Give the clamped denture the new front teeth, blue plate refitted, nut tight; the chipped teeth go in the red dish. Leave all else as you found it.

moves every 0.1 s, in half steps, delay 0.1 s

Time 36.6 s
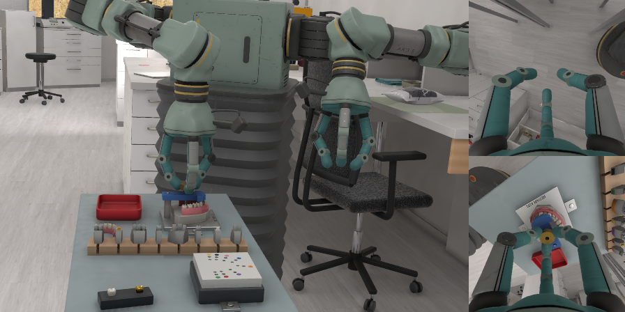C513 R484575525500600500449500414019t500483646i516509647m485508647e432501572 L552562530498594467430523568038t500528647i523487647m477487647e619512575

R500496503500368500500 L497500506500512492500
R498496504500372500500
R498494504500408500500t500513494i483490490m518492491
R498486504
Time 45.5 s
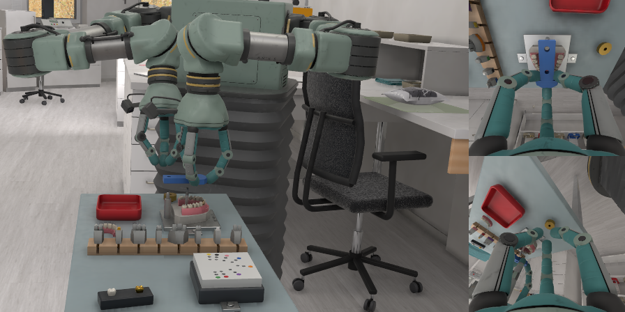C513 R469573561507594468595504532015t500485646i513507647m486508647e397527587 L489571526500600500435500576022t500520646i517490646m484491646e556514548

R501498501505570476500
R501498501505556482500
R501498501502540487500
R501498504502522493500
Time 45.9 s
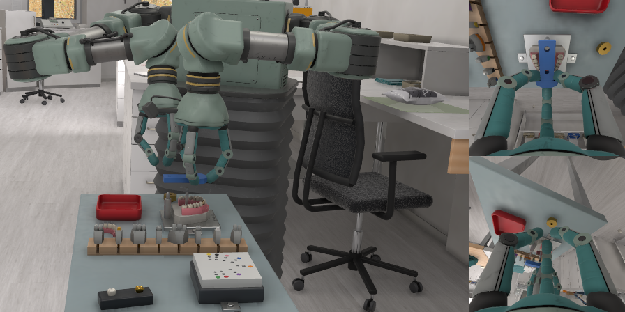C513 R469573561507595468600492499015t500485646i513507647m486508647e397530587 L489571526500600500435500576022t500520646i517490646m484491646e556514548

R501498504
hold
hold
R509492489499502501500 L503490497499500501500
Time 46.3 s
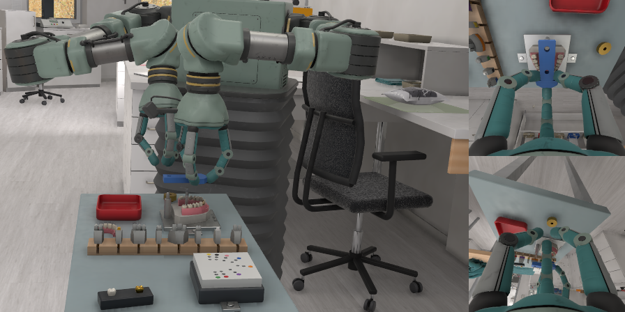C513 R469573561507595468599490492015t500485646i513507647m486508647e397530587 L489571526500600500435500576022t500520646i517490646m484491646e556514548

R518488475500504503500 L506484489496500501500
R534480451501508507500 L516478465491500503500
R548478432503512509500e569460454 L528478440487500504500
R560478415503516511500e585444447 L539480413481500507500
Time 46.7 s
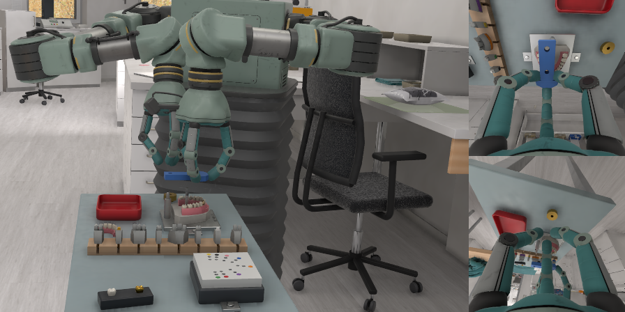C513 R475570552501595469599494486015t500485646i513507647m486508647e405527582 L492568519499600494435503576022t500520646i517490646m484491646e558512548

R565484408501518513500e600446449 L546486398476500506500
R565492405500518514500e604460456 L547490389473500506500
R563498410498516513500e606462463 L549490387473500506500
R556506417500514511500e600470471 L547490387473500506500
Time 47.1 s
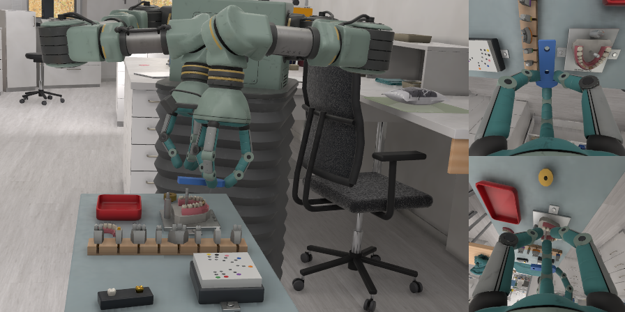C513 R485569537491595470597502477015t500485646i513507647m486508647e423518573 L499567501495598481434511575022t500520646i517490646m484491646e563512548

R549510426498514510500 L548490388473500506500
R535508444498512507500 L544490392473500506500t500492497i489507495m510506495
R525504462 L542488399476500506500t500491496i488508494m512507494
R512500480 L532492420480500505500t500490495i486508493m513508493
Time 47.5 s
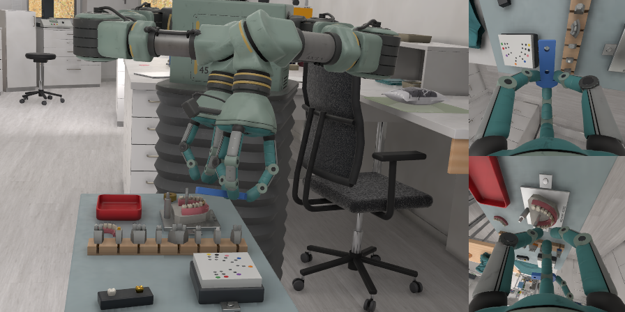C513 R492571526484594471595507470015t500485646i513507647m486508647e437515571 L507566481491594467434519572022t500520646i517491646m484491646e565514548

L523494445484500504500
L509496472
Lt500493498i491506496m509505496
hold
